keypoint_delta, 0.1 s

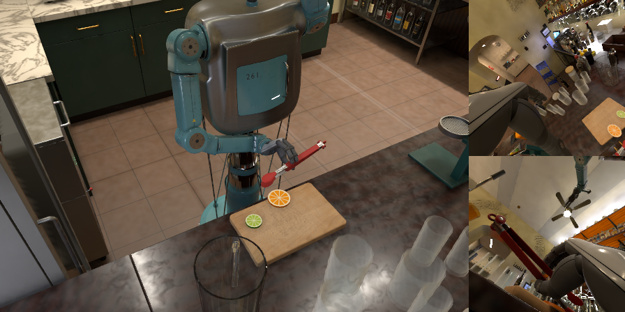R 194 878 931, 48 20 -85, 0 -97 -22, 26, tips 16 28 124, 23 69 124, 6 69 124. L 210 284 884, 0 100 0, -47 0 88, 96, tips 15 12 123, 21 -106 124, 4 -106 125. Camera 926, 0 67 74, 100 0 0

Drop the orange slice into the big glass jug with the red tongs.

R499506501500471494500515505t500511498i500494500m500495499 L500500500
